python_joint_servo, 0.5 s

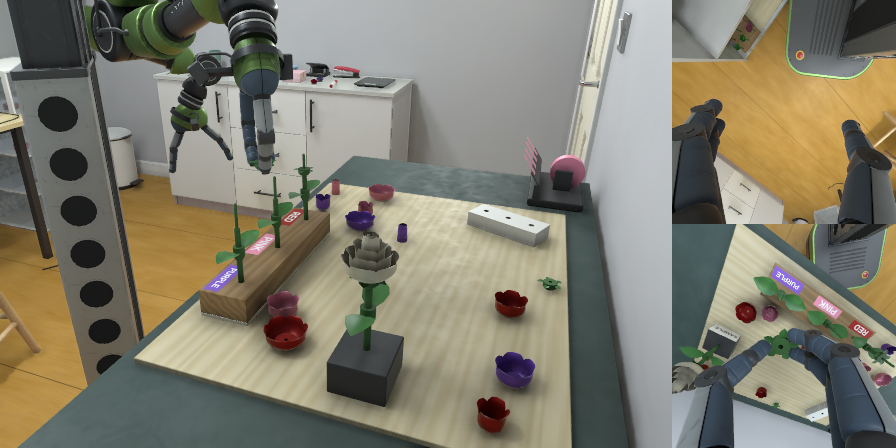R joints 62 -26 137 -20 -76 -150, 170 -468 1084, 1 0 -100, 6 100 0, 18, tips 0 -24 146, 12 12 147, -12 12 148. L joints -1 -39 108 0 -100 1, 140 221 868, 15 0 -99, -99 0 -15, 126, tips 0 75 145, 12 -74 147, -12 -74 147. Torso joints 831. Base. Camera 36 -1165 1308, 30 86 -42, 95 -32 0
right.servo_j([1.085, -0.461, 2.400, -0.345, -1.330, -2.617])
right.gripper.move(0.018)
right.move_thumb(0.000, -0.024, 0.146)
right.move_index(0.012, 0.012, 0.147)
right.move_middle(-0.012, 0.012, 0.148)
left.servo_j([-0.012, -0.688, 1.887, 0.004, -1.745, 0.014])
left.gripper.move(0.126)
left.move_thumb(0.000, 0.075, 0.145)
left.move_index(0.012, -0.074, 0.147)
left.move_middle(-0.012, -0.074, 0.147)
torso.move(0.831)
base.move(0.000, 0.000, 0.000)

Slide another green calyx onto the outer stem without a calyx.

right.servo_j([1.200, -0.515, 2.373, -0.290, -1.219, -2.700])
right.gripper.move(0.004)
right.move_thumb(0.000, -0.015, 0.143)
right.move_index(0.012, 0.006, 0.144)
right.move_middle(-0.012, 0.006, 0.145)
left.servo_j([-0.011, -0.688, 1.887, 0.003, -1.745, 0.013])
